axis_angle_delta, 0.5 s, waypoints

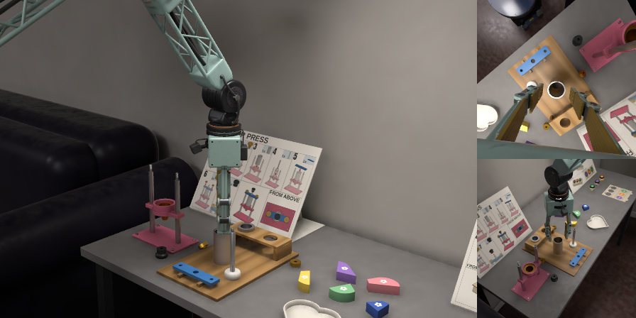R 877 -140 913, 0 0 -100, 71 70 0, 74. Camera -228 -1145 1539, 72 62 -29, 66 -75 1

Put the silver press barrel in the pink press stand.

position: 0.0 0.0 -3.4; rotation: -0.24 -0.97 0.02 0.2
